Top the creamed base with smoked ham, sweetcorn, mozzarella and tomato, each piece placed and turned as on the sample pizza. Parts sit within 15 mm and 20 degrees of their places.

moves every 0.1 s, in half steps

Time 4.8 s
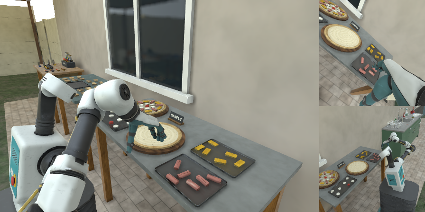C521 R490582388500600500571500570096t515488623i521606624m504606625r487607622l472604602e450583311

R497494503
Rm500498500
R496494501i498500500m500481499r500489501l500498501
Ri496500500m500456485r500458494l502476507
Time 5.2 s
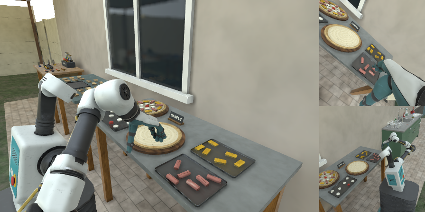C521 R490582388500600500571500570096t515488623i520606624m504593625r487598623l472602604e450582311

Ri495500500m502446462r502437467l506446496
Rm502461457r503451448l507440468
Ri498500500m502484471r502479458l505464455
Rl501490466
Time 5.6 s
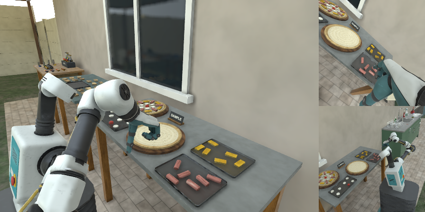C521 R490582388500600500571500570072t515488623i516605624m506544580r490539572l479538569e450583311

Rm500499494l500501485
Rt500501500i500499500m500500495r500501495
Rt500512501i500489501l501501497
R497492503t500515501i500487501
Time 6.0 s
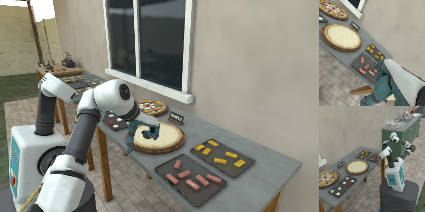C521 R490582388500600500571500570066t515492624i515601625m506544575r490540567l479539561e450583311

Rt500514501i500485501l500500499
Rt500513500i500486500
Rt500513500i500487500
Rt500513500i500488500
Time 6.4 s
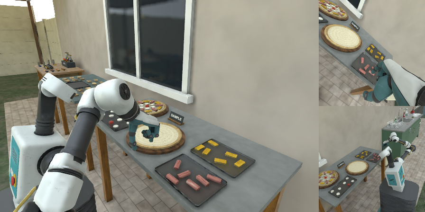C521 R490582388500600500571500570034t515512624i515580625m506544574r490540566l478539560e449581311

Rt500503500i500497500
Rt500503500i500497500m500500497r500500498l501500498
Rt500502500i500498500m501500500r500500501l501500500
R496492501t500503500m500500501r500500501
R496486501t500503500i500497500m500500501r500500501e510500500
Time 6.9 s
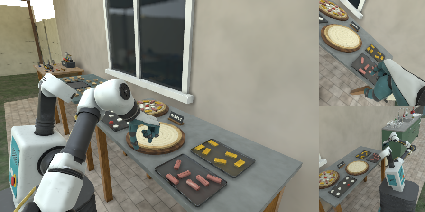C521 R490582388500600500571500570027t515518625i515575625m507544574r490540566l479539559e449581311

R494476501i499500500e513492499
R494464499500500498500t500501500e515480495
R494454501e512468494
R496446501e506454493
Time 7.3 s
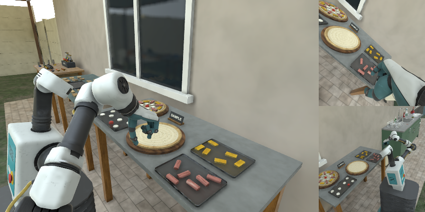C521 R489576388500600501571499570025t515519625i515575625m506544574r490540566l479539560e448576310

R495440503e487432493
R495434503e465412492
R495438503e481428494
R497442503e497444493
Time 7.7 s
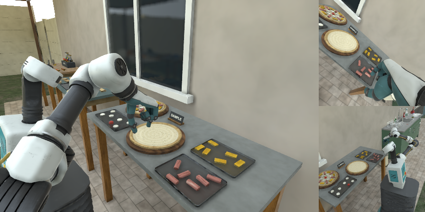C521 R489566387500600500571499570025t515519625i515575625m506544574r490540566l479539560e442559308

R499446504e503448495
R501446504e497442495
R499446506e499446496
R497448505e503450495
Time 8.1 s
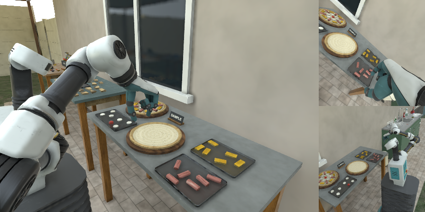C521 R489555387500600500571499570025t515519625i515575625m506544574r490540566l479539560e440546307

R497446505e501448494
R499446504e501448496
R499446504e501446496
R499448506e501448496
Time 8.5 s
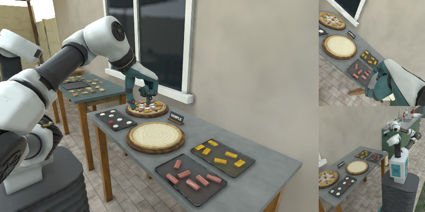C521 R489545387500600500571499570025t515519625i515575625m506544574r490540566l479539560e438533306

R499448506e501448496
R501450506e503450497
R501452504e509458496
R501450506e505454497
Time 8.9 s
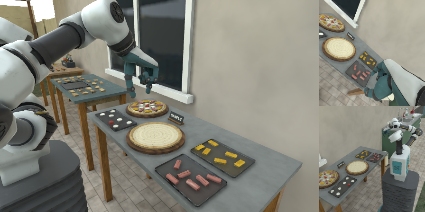C521 R489536387501600500571499570025t515519625i515575625m506544574r490540566l479539560e436521306

R501448506e502450499
R499450506e505454497
R499452506e505456497
R499454506e507458497
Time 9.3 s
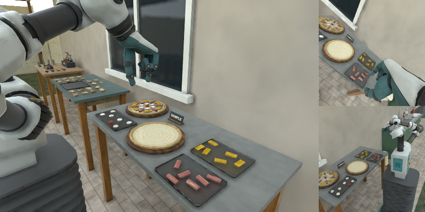C521 R489527388501600500571499570025t515519625i515575625m506544574r490540566l479539560e435510306

R501454506e509460498
R501456506e513464497
R501458506e517470496
R501466506e532486493
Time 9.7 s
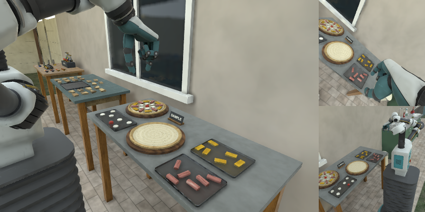C521 R489519388501600500571499570025t515519625i515575625m506544574r490540566l479539560e435501306

R501476506e532498493
R501486506500500502500e521502497
Re510504500
hold
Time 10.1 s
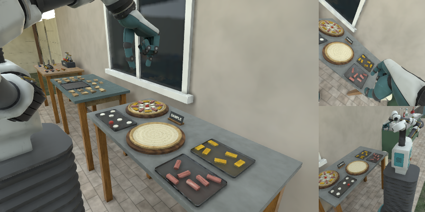C521 R489516388500600500571500570025t515519625i515575625m506544574r490540566l479539560e439499305

hold
hold
hold
B500505502
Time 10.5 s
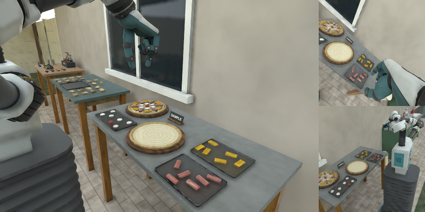C521 R489516388500600500571500570025t515519625i515575625m506544574r490540566l479539560e438499305

B501517506
B501534511
B502547515
B502553517
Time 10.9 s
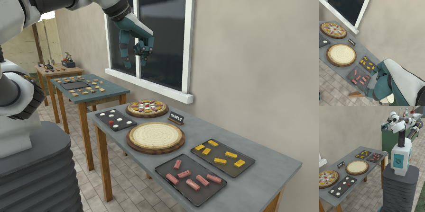C521 R485517395499600501570500572025t515519625i515575625m506544574r490540566l479539560e430496316

B502551517
R505490503 B501542514
B501526509
R518500486
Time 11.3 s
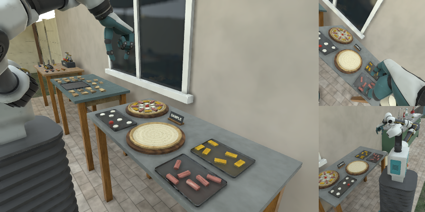C521 R468515419500600500566500575025t515519625i515575625m506544574r490540566l479539560e425500330

hold
hold
hold
hold
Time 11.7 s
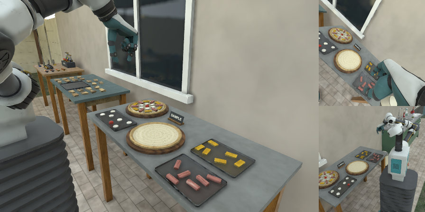C521 R472516415499600501566500575025t515519625i515575625m506544574r490540566l479539560e425499330

hold
hold
hold
hold
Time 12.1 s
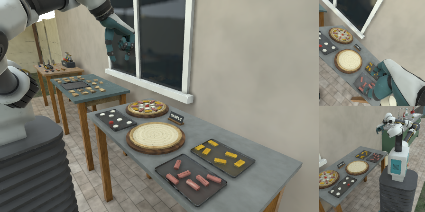C521 R469516417500600500566500575025t515519625i515575625m506544574r490540566l479539560e424498331

R504498501
hold
R496496507
R500494508
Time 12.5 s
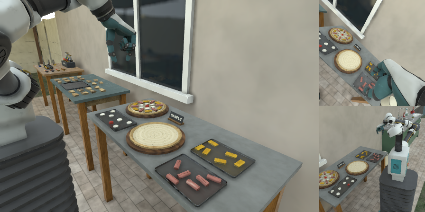C521 R470516417500600500566500575025t515519625i515575625m506544574r490540566l479539560e424499330

R508496510500502500500
R518498510502502499500
R528502513504504499500
R536504514504506499500
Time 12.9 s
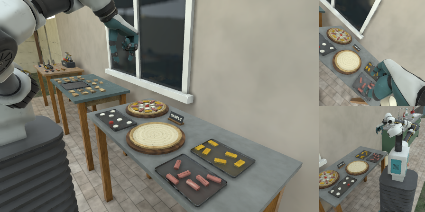C521 R473516418500600502567499574025t515519625i515575625m506544574r490540566l479539560e428501331

R545506519505508497500
R550510522505508497500
R556514525507510497500
R564518527509512498500
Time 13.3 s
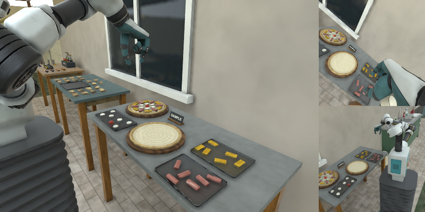C521 R483519421501600506571495570025t515519625i515575625m506544574r490540566l479539560e436506334

R570524526511516498500
R576532528511518498500
R578540528513520499500
R577548530512522501500
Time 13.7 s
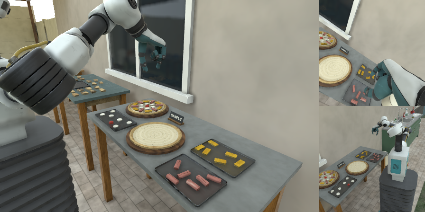C521 R498526425503599513579490561025t515519625i515575625m506544574r490540566l479539560e448519339

R577556530514524501500
R578566526512528503500
R574576527514530503500e541604546
R571586523511532505500e527598543
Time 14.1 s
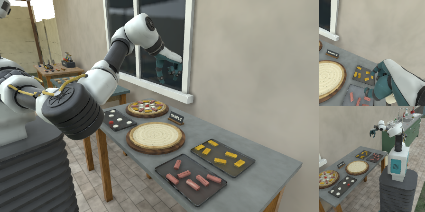C521 R512537429504598520588487547025t515519625i515575625m506544574r490540566l479539560e457537347

R563594521511532505500e521610550
R558602517509534506500e512610546
R548608515509536506500
R537610511507536506500
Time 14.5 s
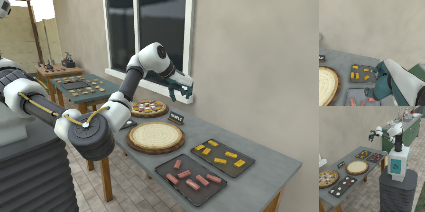C521 R526559433505596528597489522025t515519625i515575625m506544574r490540566l479539560e460559357

R527614506504534507500
R518612502503534507500
R508610502503534507500
R498608500501532506500
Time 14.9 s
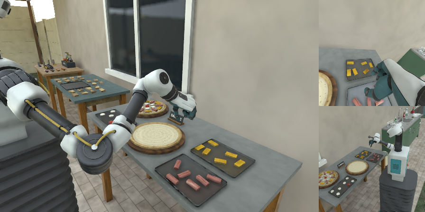C521 R530582434507595529600494498025t515519625i515575625m506544574r490540566l479539560e456578366

R492602498501530506500
R487596495499528506500
R483584494499524506500
R481576495497522503500
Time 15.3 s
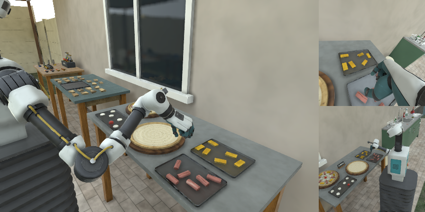C521 R528602433508596528598498479025t515519625i515575625m506544574r490540566l479539560e449592372

R479564495497520503500
R480552497497516503500
R482540496497512503500
R486530499498508501500
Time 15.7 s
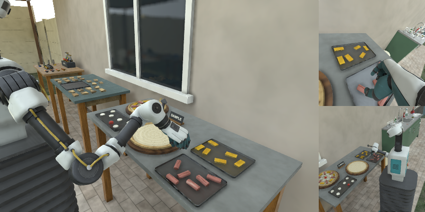C521 R525614432508596525595500468025t515519625i515575625m506544574r490540566l479539560e443599376

R490518500498506500500
R494506501
hold
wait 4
R496494501
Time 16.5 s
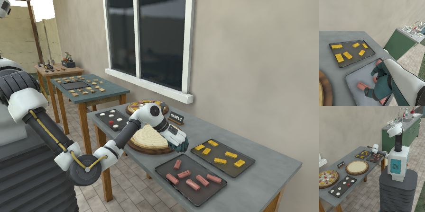C521 R524617432509597524594500466025t515519625i515575625m506544574r490540566l479539560e441601377

hold
R496494501
hold
R498496501
hold
R498504501
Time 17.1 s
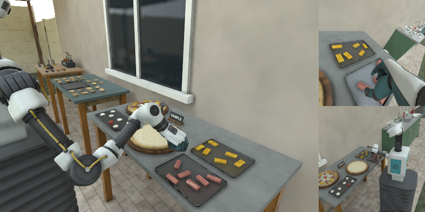C521 R523616432509597524594500466025t515519625i515575625m506544574r490540566l479539560e441601377

R500516502500500502500
R500530502
R500540502
R498540501
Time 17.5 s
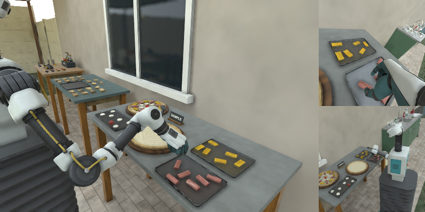C521 R524622432508597524594501466025t515519625i515575625m506544574r490540566l479539560e439603378

R498534501
R498520501
R498512501
hold
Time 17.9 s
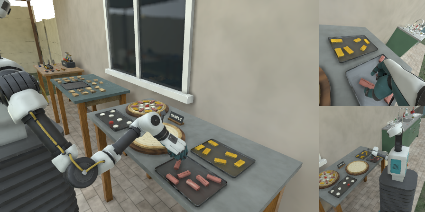C521 R524628432508597524594501466025t515519625i515575625m506544574r490540566l479539560e437605379

hold
hold
R498518501
R498538501
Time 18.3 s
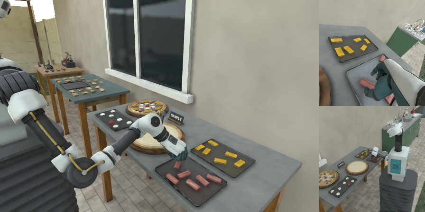C521 R524630432508597524594501466025t515519625i515575625m506544574r490540566l479539560e436605379

R498544501
R498530501500500498500
R498520500
R498514500
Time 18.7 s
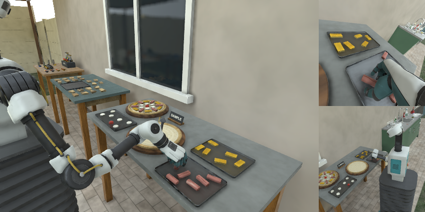C521 R524637432509597524594500466025t515519625i515575625m506544574r490540566l479539560e433607380

R500506500
hold
R498498501
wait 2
R498500501
R498504501
hold
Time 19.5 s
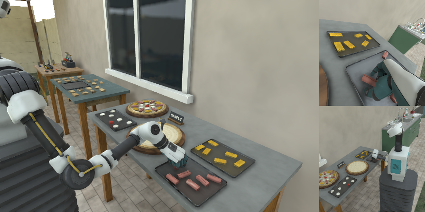C521 R524638432509597525594500466025t515519624i515575625m506544574r490540566l479539560e433607380

hold
R500500500t499505500i500495500
R500496500
Ri500495500
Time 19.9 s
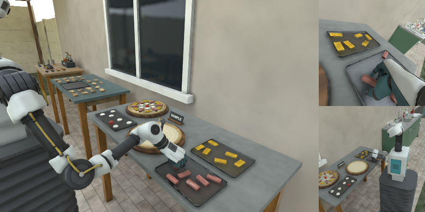C521 R524637432509597525594500466021t515522625i515571625m506544574r490540566l479539560e433607380

R498496501t500505500i500495500
Rt500504500i500495500
Rt500505500i500494500
Rt500505500i500494500
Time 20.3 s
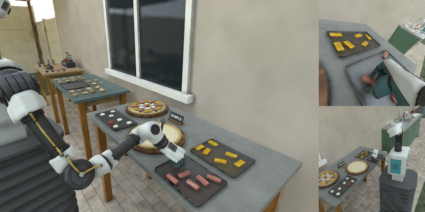C521 R524637432509597524594500466013t515527625i515566626m506544574r490540566l479539560e433607380

Rt500505500i500494500
Rt500500499i500498500
Rt501504498i501495498m500500499r500500499l500500499
Rm500500497r500500497l500500498
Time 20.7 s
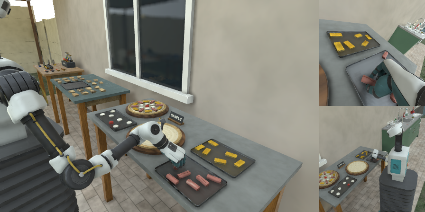C521 R524637432509597524594500466010t515529624i515562626m506544574r490540566l479539559e433607380

R498488501t501506499i501495499l500500497
R498476501t500505499m500500497r500500497
R498456508500496500500m500500497l500501498
R496438518500490500500r500501498
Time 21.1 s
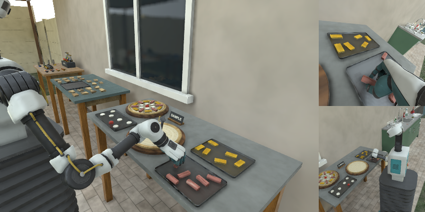C521 R524634433509597525594500466008t515530624i516562626m506544570r490540562l479539556e434606380

R492432535500478500500
R486444550500468500500
R484460562500460500500
R483476566500460500500
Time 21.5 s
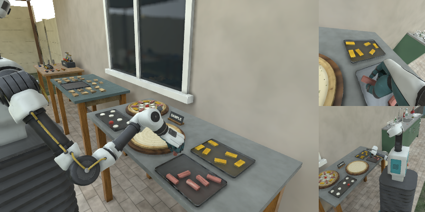C521 R522623441504597526599500485008t515530624i516561626m506544569r490541561l478540556e437605383

R483486566500460500500
R483490566500460500500
R483494566500458500500
R485496566500458500500
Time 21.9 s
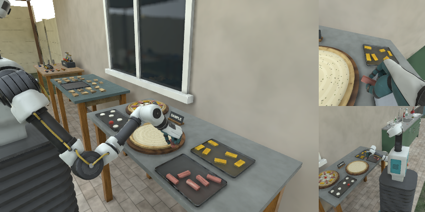C521 R519622454496597525599500513008t515530624i516561626m506544569r490541561l479540556e438605391

R483498566500458500500
R483496566502460500500
R483500564502460499500
R483504564500460498500
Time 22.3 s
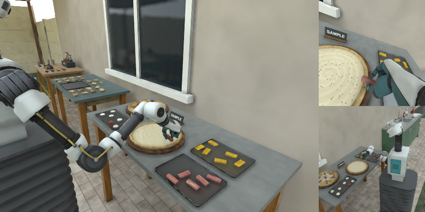C521 R516622467489597524592500540008t515530624i516561626m506544569r490541561l479540556e439605400

R484512560500462500500
R485518554500466500500
R489528539500474500500
R491536522500486500500
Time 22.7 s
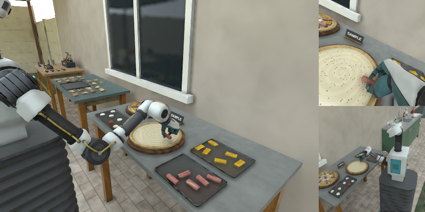C521 R513626478484597520580501561007t515530624i516561626m506544569r490541561l479540556e439603409

R494534509
R496524501
R498508500500500498500
R498502500
